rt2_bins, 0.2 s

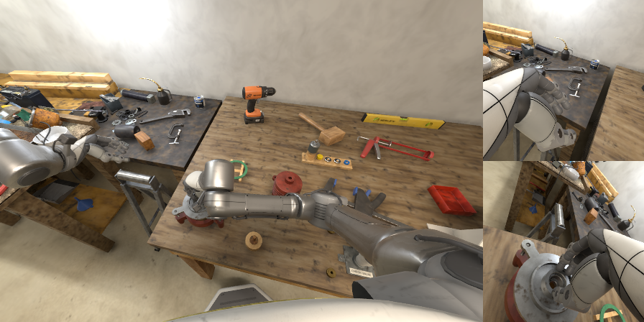R 467 100 121, -1 0 -100, 71 71 0, 28, tips 15 30 133, 26 73 135, 6 76 135, -11 47 60. L 580 322 265, 27 -58 -77, -91 -42 0, 34, tips 14 -26 134, 26 -76 135, 7 -76 136, -11 -43 71. Base. Camera 133 -8 689, 65 -9 -76, -14 -99 0

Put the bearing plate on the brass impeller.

0 128 128 127 128 128 128 221 128 128 129 128 128 128 128 128 128 128 128 128 128 128 128 128 128 128 172 128 128 128 128 128 128 128 128 128 128 128 128 128 128 128
